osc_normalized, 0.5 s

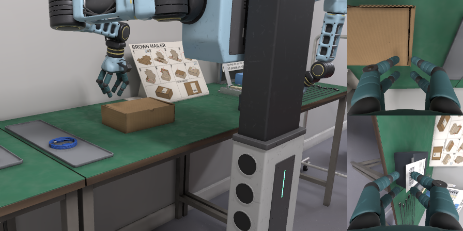R 150 -505 87, 78 -4 -62, 62 -3 79, 21, tips 19 -19 131, 19 19 131, -19 19 131, -19 -19 131. L 484 99 131, 17 -1 -98, 5 100 -1, 22, tips 18 19 132, 19 -19 131, -19 -19 131, -19 19 131. Base. Camera -608 901 426, 67 -69 -27, -71 -70 3

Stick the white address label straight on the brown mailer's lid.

[0.091, -0.004, -0.013, 0.000, 0.000, 0.000, 0.93, 0.000, 0.041, 0.004, 0.000, -0.027, 0.006, 0.000, -0.036, 0.009, 0.000, 0.023, 0.007, 0.000, 0.000, 0.000, 0.000, 0.000, 0.000, 0.60, 0.000, 0.000, 0.000, 0.000, 0.000, 0.000, 0.000, 0.000, 0.000, 0.000, 0.000, 0.000, 0.000, 0.000, 0.000]
